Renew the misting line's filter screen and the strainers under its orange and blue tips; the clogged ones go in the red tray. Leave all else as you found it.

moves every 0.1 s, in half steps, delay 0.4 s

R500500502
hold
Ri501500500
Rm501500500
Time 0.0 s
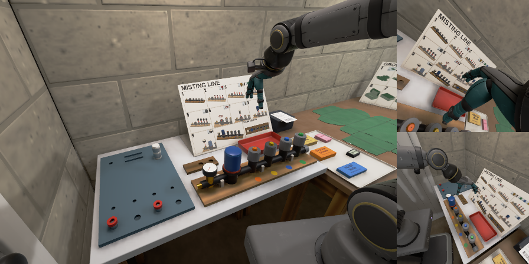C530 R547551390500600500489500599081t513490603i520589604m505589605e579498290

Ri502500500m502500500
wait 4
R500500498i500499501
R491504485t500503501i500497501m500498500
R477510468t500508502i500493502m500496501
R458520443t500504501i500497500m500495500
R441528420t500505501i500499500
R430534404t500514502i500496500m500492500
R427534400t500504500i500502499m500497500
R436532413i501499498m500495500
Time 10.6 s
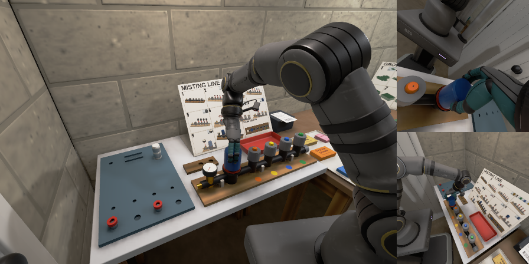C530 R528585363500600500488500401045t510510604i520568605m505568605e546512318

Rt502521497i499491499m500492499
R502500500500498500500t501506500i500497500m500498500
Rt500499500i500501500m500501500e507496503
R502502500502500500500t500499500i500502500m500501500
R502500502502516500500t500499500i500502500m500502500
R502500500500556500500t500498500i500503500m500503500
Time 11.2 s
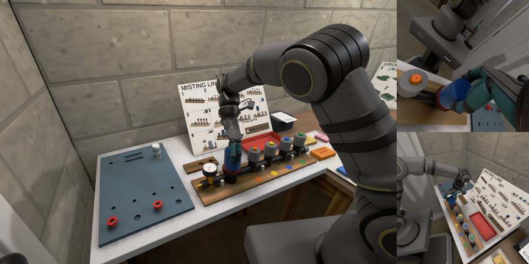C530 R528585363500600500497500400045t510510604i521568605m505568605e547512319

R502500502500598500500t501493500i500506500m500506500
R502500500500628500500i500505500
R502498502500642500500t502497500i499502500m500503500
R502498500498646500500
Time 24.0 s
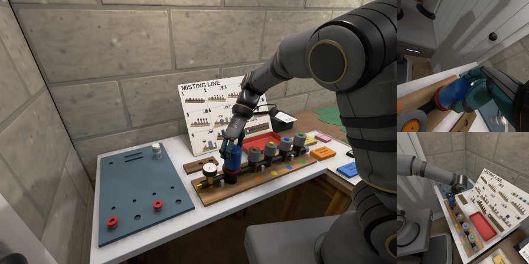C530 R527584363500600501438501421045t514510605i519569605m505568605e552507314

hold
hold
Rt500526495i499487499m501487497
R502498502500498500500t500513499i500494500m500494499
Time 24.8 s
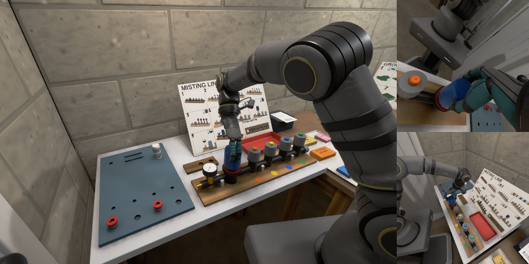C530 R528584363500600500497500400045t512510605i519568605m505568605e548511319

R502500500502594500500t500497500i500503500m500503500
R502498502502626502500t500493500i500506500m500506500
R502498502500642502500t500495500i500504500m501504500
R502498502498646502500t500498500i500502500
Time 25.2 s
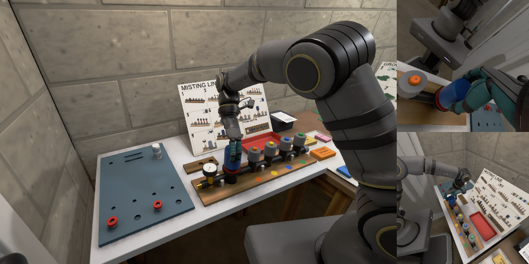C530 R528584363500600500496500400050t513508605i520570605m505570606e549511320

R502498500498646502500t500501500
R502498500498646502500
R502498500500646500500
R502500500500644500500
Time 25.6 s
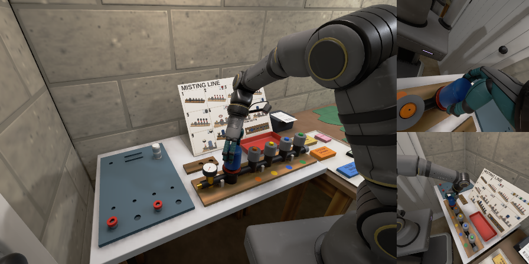C530 R528584363500600501442501419060t513502605i520575606m505575606e557506316

R502500500500640500500
R500498502500626502500
R500494502502612502500
R499494504505600503500
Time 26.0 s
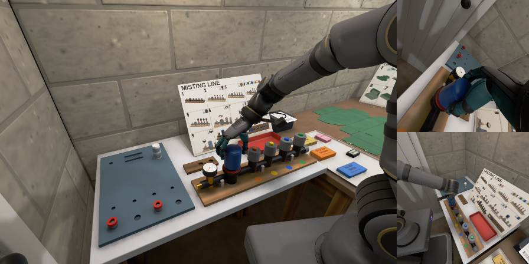C530 R528584363501600500401501487060t513503605i520575606m505575606e572499304

R499494504504594501500
R496496503502592502500
R498498502500592502500
R498502500500598500500e436506466
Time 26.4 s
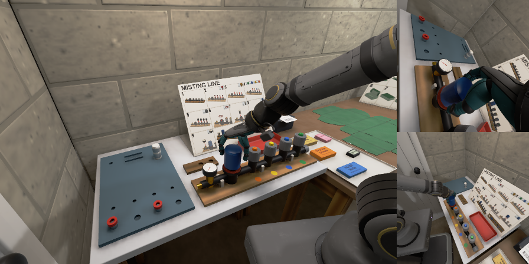C530 R528585363501600498417502556060t513503605i520575606m505575606e586498293

R500502502500612500500
R500502502500626500500e452498538
R500500502502638500500
R498498502504642499500
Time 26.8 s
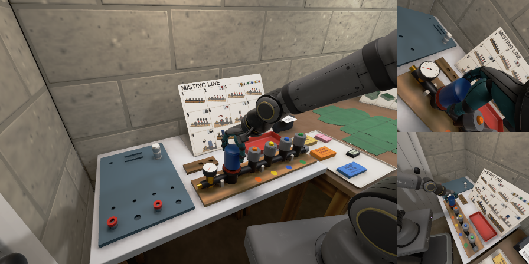C530 R528584363500600500456500590060t513503605i520575606m505575606e580498284

R499494504504646501500e512520706
R499492506504648501500
R501498504502648500500
R502504500499648496500
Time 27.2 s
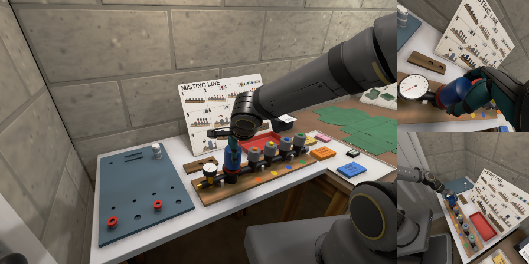C530 R528585362501600498520502598060t513503605i520575606m505575606e571498287

R504506497497646496500
R502504498497630496500t500504500i500496500m500496500e453540552
R502502500498592498500t500509500i500491500m500490500
R500500500500552498500t500507500i500493500m500493500e473508499
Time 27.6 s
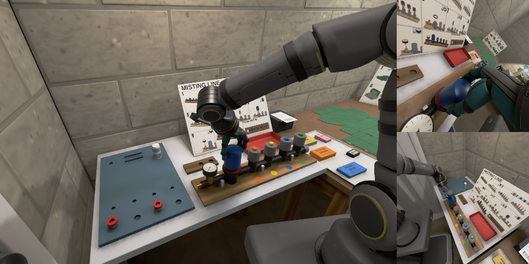C530 R527583363498600500585502553060t513503605i520575606m505575606e572502317

R502498500500518500500t500507500i500498500m500497499
R500498500500486500500t501516498i499494499m500493498
R500498500500438502500t502528494i499488498m499487496
R502498500500396500500t502530493i499486498m499485496
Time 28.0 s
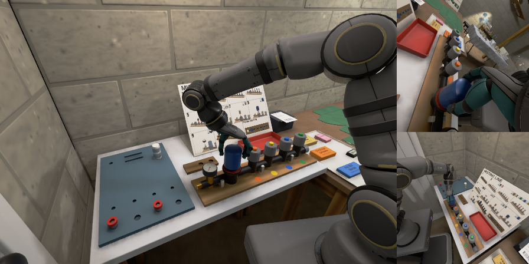C530 R528584363500600500598500482052t513506605i520572606m505571606e565510329

R502496500500366500500t502531492i499483498m499482496
R502496500500356500500
R502496500500352500500
R502498500500352500500i499483497
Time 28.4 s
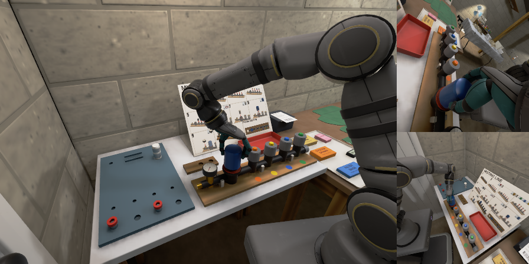C530 R527584363500600500599500483046t513510605i520569605m505569605e564509327

R502498500502352498500
R502498500502354498500t501529493i499485498m501484496
R502498500502360500500t500528493i499486498
R502498500500368500500t500527494m500485496
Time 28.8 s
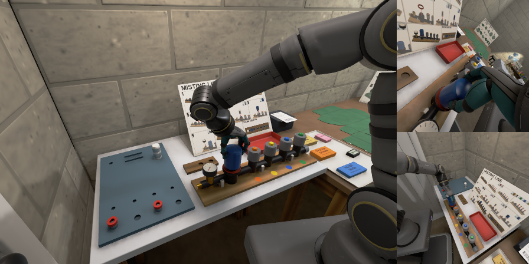C530 R527584363499600500583501555045t514511605i520568605m504569605e569501312

R502496500500380502500t500526494i499487498
R500496502502394502500t500525494
R502496502502404502500
R502498502500406502500i499486498
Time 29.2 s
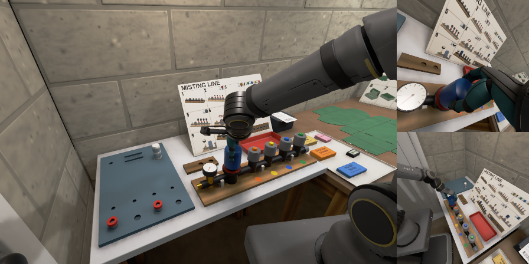C530 R528584363501600499517501599045t514511605i520568605m505569605e574498289

R502498502498406502500t500526494
R500498502498404500500
R502500502498394500500
R502500502498376500500
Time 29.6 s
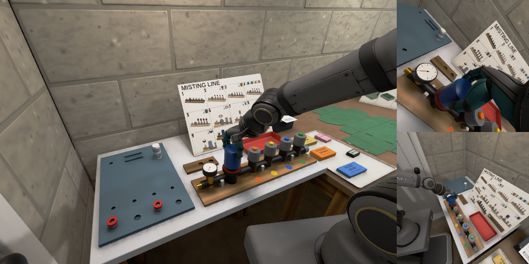C530 R528584363501600500455500589045t513511605i520569605m505569605e581498285

R502498502498362500500
R500496502500354502500
R498496502501352504500t501526494i498485498m501483496
R498496502501350504500t501527494
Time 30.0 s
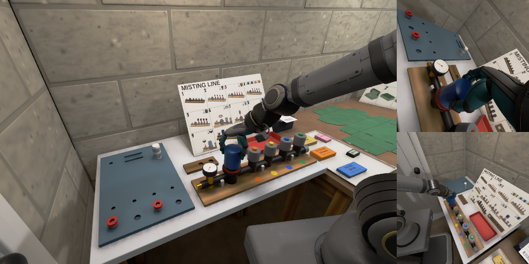C530 R528584363501600500416501555045t513511605i520569605m505569605e589498294

R498498502498350502500i498485498
R500498502496350501500
R500498500496350499500t500527494m499485497
R500498500496352499500e461540551
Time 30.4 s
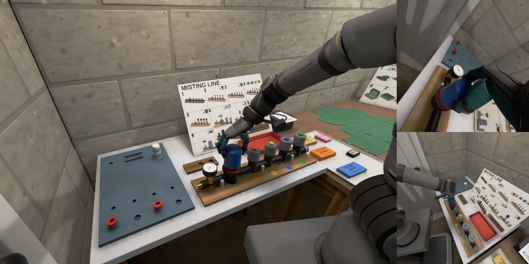C530 R528584363501600501402501481045t512511604i520569605m505569605e568499303

R500496500498384498500e485524536
R500492502498430498500
R500490502t502526494i499487498
hold
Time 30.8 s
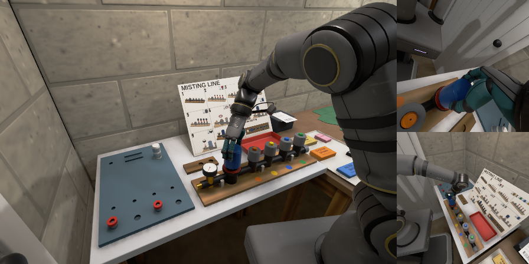C530 R528583363499600501448501415045t512511605i520568605m506569605e551508315

R502496500500498500500
hold
Ri498488498m500486496
Rt503525495
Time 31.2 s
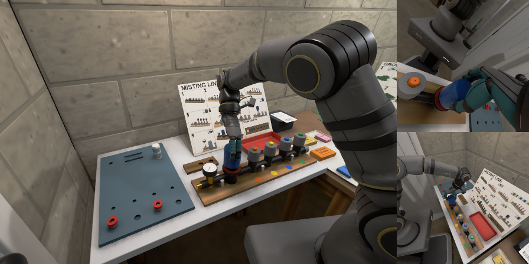C530 R528583363500600500496500400045t511511605i520568605m505569606e549511319

hold
hold
Rt502527494m500486497
R502498500
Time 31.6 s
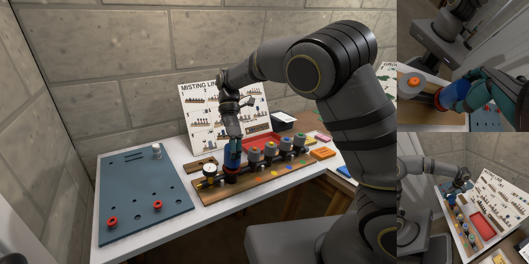C530 R528582363500600500497500400045t511510604i520568605m505569606e549511319

hold
hold
R502492500500504500500
R502484500500512500500t502525495m500487497
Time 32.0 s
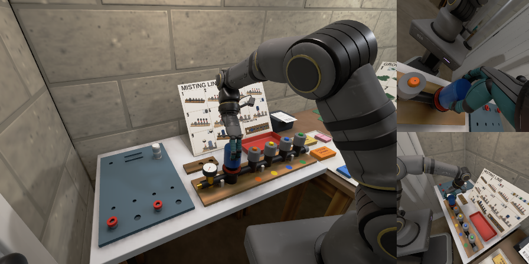C530 R528582363500600500497500400045t513510605i520568605m505568605e549511319

R502480500500526500500
R502478502500540500500t502523495i499489499
R502476502500558500500t501523496m500488497
R502472502500574500500
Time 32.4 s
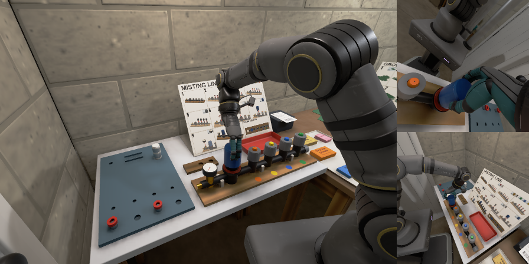C530 R528582363500600500496500400045t513510605i520568605m505568605e549511319

R502466500500590500500
R502462500500602502500
R502462500498602502500
R502464500498596502500
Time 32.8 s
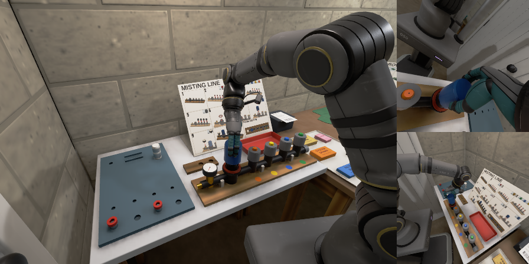C530 R528578363500600500473500404046t513510605i520568605m505568605e552509318

R502468502498582502500
R502474500500568500500
R502480502500550500500
R500486502500536500500
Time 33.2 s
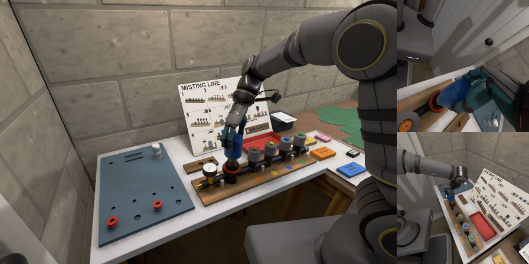C530 R528573363500600500427500431046t512510605i520568605m505568605e561503312

R500492502
hold
hold
hold
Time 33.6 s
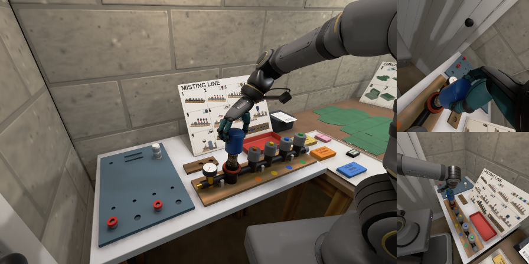C530 R528569363500600500407500463046t512510605i520568605m505568605e571499304

R502498512500508500500
R503498528500518500500
R506500550500536500500
R508506572500552500500
R508524592500566500500
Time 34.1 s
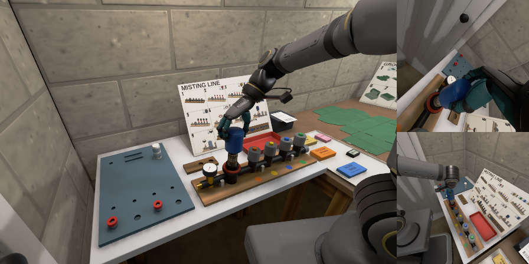C530 R528568363500600500405500468046t512510605i520568605m505568605e574498303

R508544604500576500500
R508572604500574502500e443520540
R510596592502568502500e436526545
R508618570502552500500
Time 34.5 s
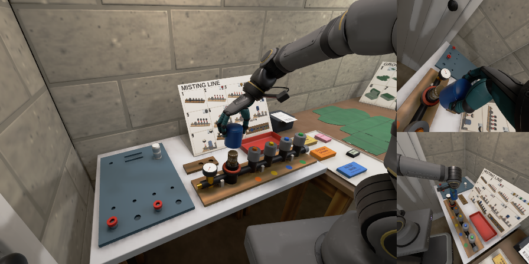C530 R528569371500600500401500488046t512510605i520568605m505568605e572499304

R508628549502538500500
R506620529502522500500
R505600515
R503570505
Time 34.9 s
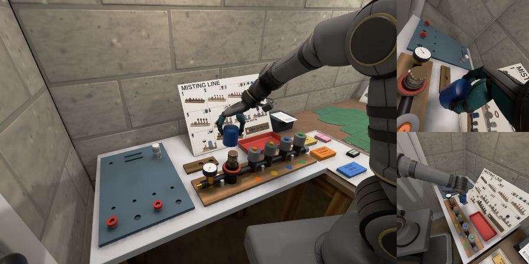C530 R529580386500600499404500527046t512510605i520568605m505568605e564502310

R502546502
R502526500t502522496i499490499m500489498
R502516500t501517497i499493499m500492498
Rt500506500i500497500m500497500
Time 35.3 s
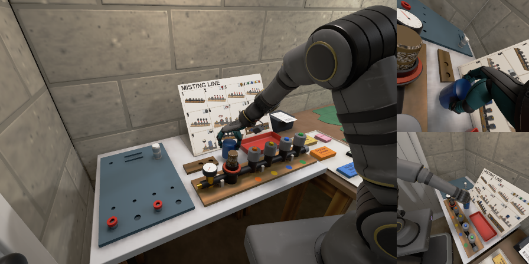C530 R529598392500600500408500539046t512510605i520568605m505568605e556507319

Rt500499500i500501500m500501500
Rt500499500i500501500m500501500
Rt500499500i500502500m500502500
Rt500498500i500502500m500502500
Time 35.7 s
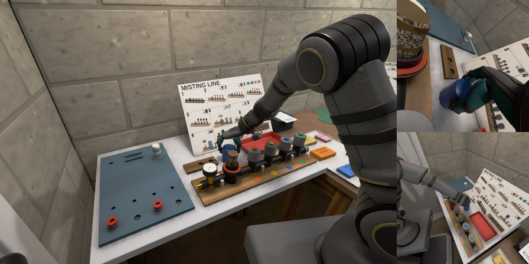C530 R530603392500600500408500540046t512509604i520568605m505569605e554509321

Rt500494500i500506500m500505500
Rt500493500i500507500m500506500
Rt500496500i500505500
hold
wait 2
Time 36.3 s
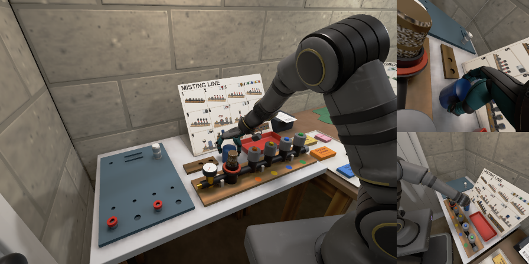C530 R530604391500600500408500539056t512504605i520573605m505573606e554509322

R500482500
R500462500t500501500
R501436494t501505500i500498500m500498499
R501422484t500502500m500498500
R499416455t500503500i500499500
R497420425t500509500i500495500m500495500
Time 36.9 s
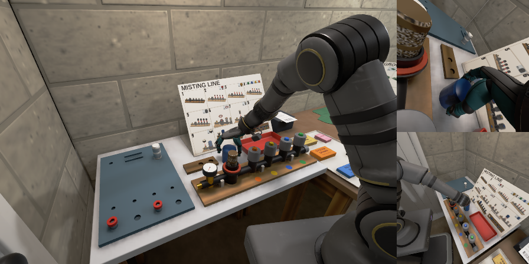C530 R530603391500600500408500539062t512501605i520576605m505577606e554509321

R494430399t500505500
R494442389t500504500m500495500
R494454395498500500500i499500500m500499500
R495464413t500506500i500498500m500497500
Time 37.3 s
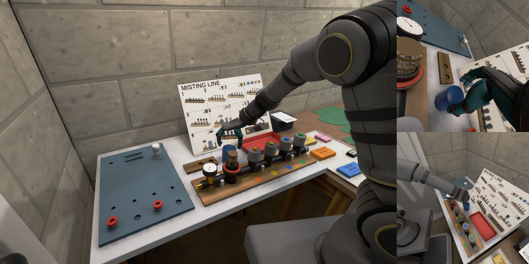C530 R529592389500600501408500539058t513504605i520575605m505575605e559504315

R496476438t500501500e582504461
R498484458t500502500m500498500e554506475
R499490474t501508499i500495500m500495499
R499494486t500501500i500499500m500499500
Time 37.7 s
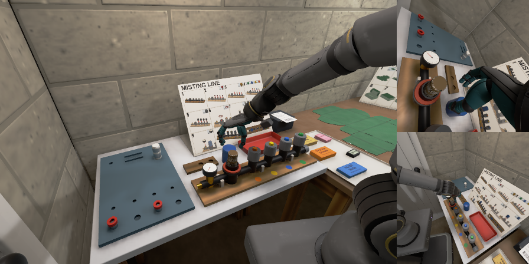C530 R528582373500600501408499540048t513510605i520570605m505570605e578498300

Rt500498500i500499500
R502498498
hold
R502498500
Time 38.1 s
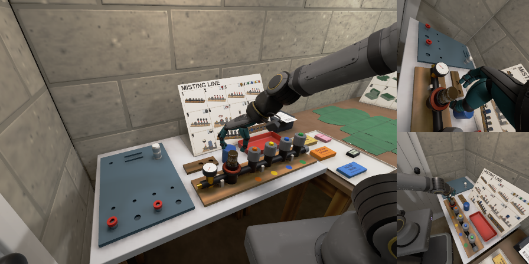C530 R528579364500600500408500540041t513514605i520568605m505567605e589498295

hold
hold
R500514500
R500528500
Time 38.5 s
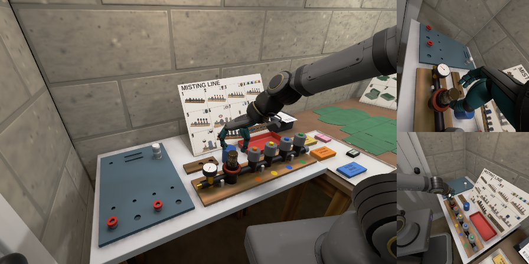C530 R528578363500600500408500540042t513512605i520567605m505567605e590499294

R500538500
R500538502
R500530502
R500522502t500503500i500497500m500497500
R500514502t500508500i500491500m500492500
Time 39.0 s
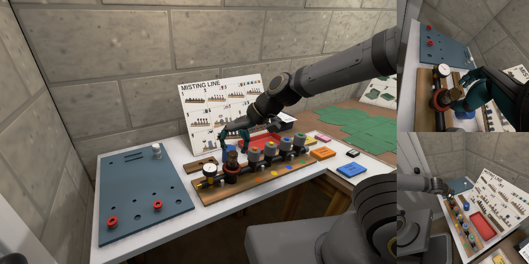C530 R528580363500600500408500540042t513512604i520567605m505567605e590499295

Rt500506500i500493500m500493500
R500504500t500506499i500498499m500498499
Rt500501500i500498500m500499500
Rt500503500i500495500m500496500
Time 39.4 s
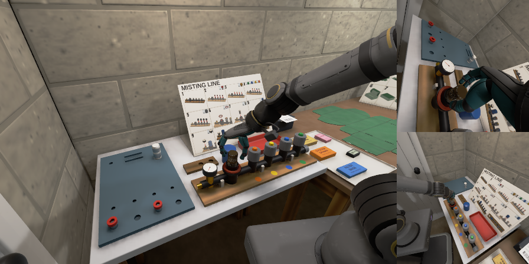C530 R528585363500600500408500540041t513512605i520567605m505566605e587498297

Rt500503500i500496500
Rt500504500i500496500m500495500
R502500502t500505499i500498499m500499499
R502492502t501511498i499495499m500496499
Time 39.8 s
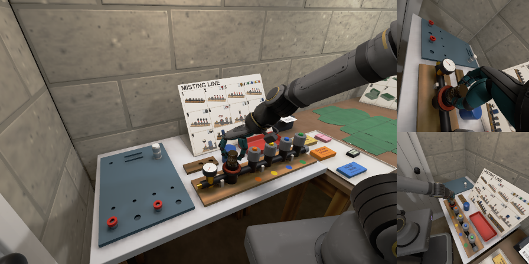C530 R528586363500600500408500540029t513519604i520560605m505561605e586498297

R502482502t501517495i499493498m500494497
R502466502m500493497
R500456502t501516496i499491498m500491497
R502458502
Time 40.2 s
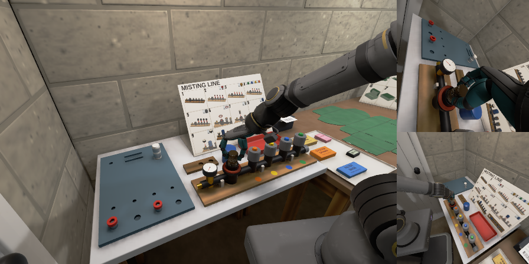C530 R528586363500600500408500540025t513520605i520557605m505558605e586498297

hold
hold
R500496502
hold
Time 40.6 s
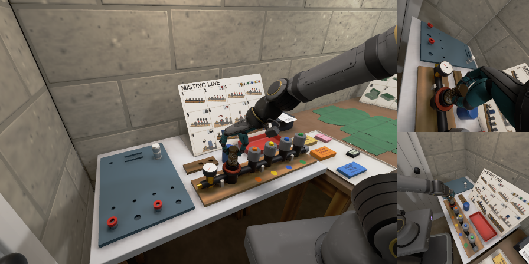C530 R528581363500600500408500540023t513522604i520556605m506558605e588498296

R500498502
R503498504
R511496516500504500500
R523494536500506500500
R541498565500512500500
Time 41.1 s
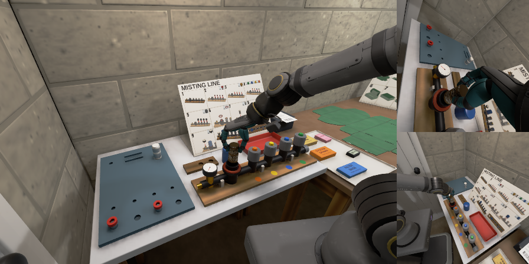C530 R528579363500600500408500540023t513521604i520556605m506558605e590499295

R559506590500516500500
R570514608500520500500
R576520617500520500500
R579526619502520500500
R579530621502520500500
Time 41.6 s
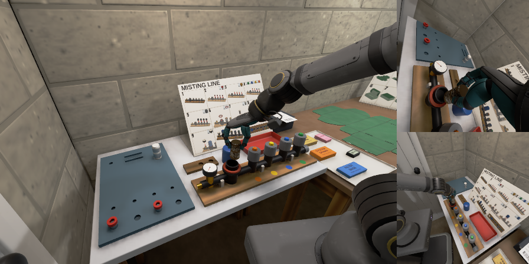C530 R531578367500600500409500542023t513521604i521556605m506558605e588498296

R579536619502522500500
R575542614502520500500
R564554597502518500500t502517495i498493498
R550566576502514500500
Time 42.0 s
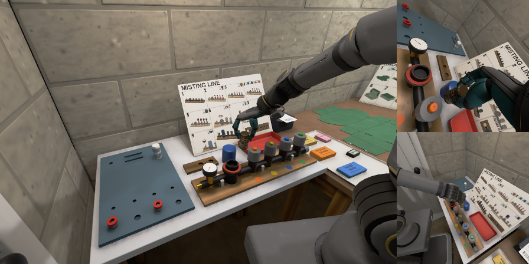C530 R542581385500600499414500552023t513521604i521556605m506558605e572499305

R532572547e480546565
R517570523
R505556507500502500500
R502540502
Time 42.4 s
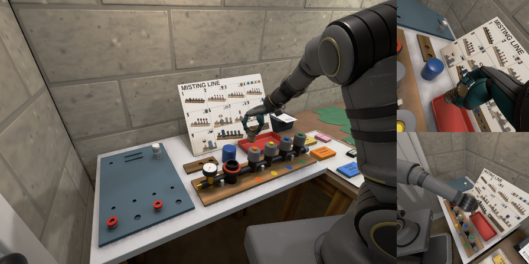C530 R554587403500600500421500561023t513521604i520556605m506558605e560507321

R502524500
R502514500t501512497i499494499m499494498
Rt500504499i500498499m500498499
Rt500499500i500501500m500501500
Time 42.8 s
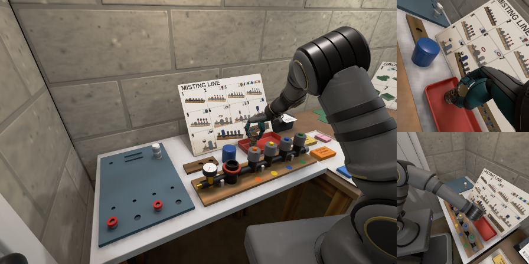C530 R557599409500600500423500564023t513521604i520556605m506558605e557514330

R500500500t500499500i500501500
Rt500498500i500502500m500502500
Rt500498500i500503500m500502500
Rt500495500i500507500m500506500
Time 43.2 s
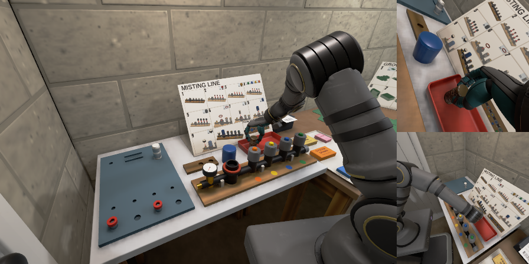C530 R558602409500600500423500564024t513521604i520556605m505558605e557515332

Rt500493500i500508500m500507500
Rm500505500
Rt500497500
hold
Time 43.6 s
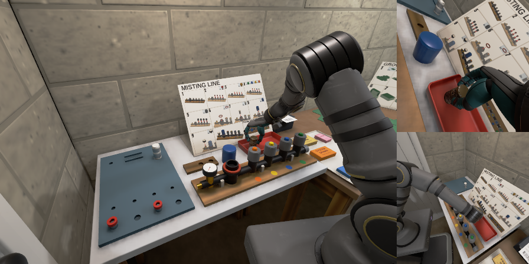C530 R557602409500600500423500564028t513518604i520558605m506560605e557515332

hold
hold
hold
R502480500
